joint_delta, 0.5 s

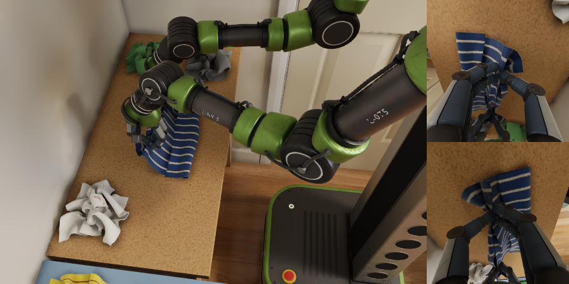R joints -12 7 86 -10 -56 -163, 559 -137 827, -5 0 -100, -100 3 5, 0, tips 0 -14 143, 12 0 145, -12 0 145. L joints -25 15 77 -18 -59 -150, 574 18 839, -5 1 -100, 100 0 -5, 0, tips 0 7 142, 12 -6 144, -12 -6 144. Torso joints 704. Base. Camera 310 586 1697, 10 -56 -82, -99 -14 -3

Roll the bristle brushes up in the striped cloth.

R485432581479511520500t500521489i500482489m500484491 L467415621469480531500t500483490i500514493m500514493
